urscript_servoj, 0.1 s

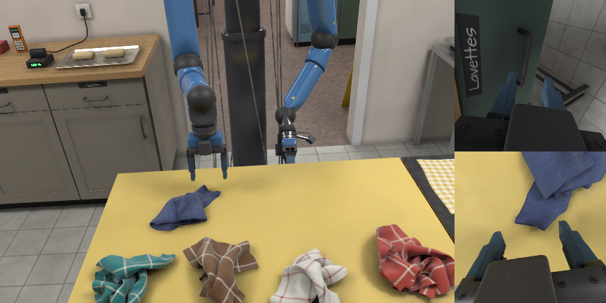R joints -12 11 91 -2 -92 12, 536 -127 866, 17 0 -98, 0 -100 0, 80. L joints -43 -24 79 -69 -34 6, 338 133 699, 76 0 -65, -65 0 -76, 38. Torso joints 741. Base. Camera 1482 -21 1547, -84 -4 -54, 0 100 -7
servoj([-0.2079, 0.1981, 1.5813, -0.0346, -1.6079, 0.2016]) # right
rq_move(38) # right
servoj([-0.7573, -0.4239, 1.3717, -1.2052, -0.5989, 0.1112]) # left
rq_move(153) # left
set_torso([0.741])
set_base([0.000, 0.000, 0.0000])

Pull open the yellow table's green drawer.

servoj([-0.7350, -0.4091, 1.3543, -1.2122, -0.5810, 0.1038]) # left
set_base([0.000, 0.000, -0.0001])
